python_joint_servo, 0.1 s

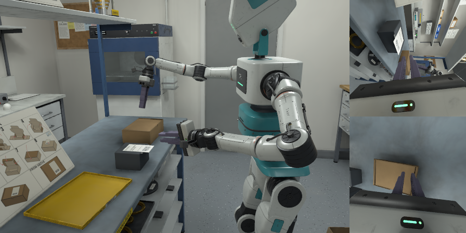R joints 84 43 -63 56 83 -93 25, 628 -354 1031, 19 22 -96, -22 -94 -26, 22. L joints 22 70 -50 128 -15 -10 172, 484 131 1011, 72 -67 -19, 22 -4 97, 14. Torso joints 395. Base. Camera 411 1243 1400, 2 -96 -26, -100 -1 -3
right.servo_j([1.460, 0.747, -1.096, 0.974, 1.455, -1.615, 0.444])
right.gripper.move(0.022)
left.servo_j([0.379, 1.227, -0.872, 2.242, -0.259, -0.175, 3.004])
left.gripper.move(0.014)
torso.move(0.395)
base.move(0.000, 0.000, 0.000)

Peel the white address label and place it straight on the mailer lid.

left.servo_j([0.238, 1.106, -0.762, 2.123, -0.162, -0.084, 2.776])
left.gripper.move(0.026)
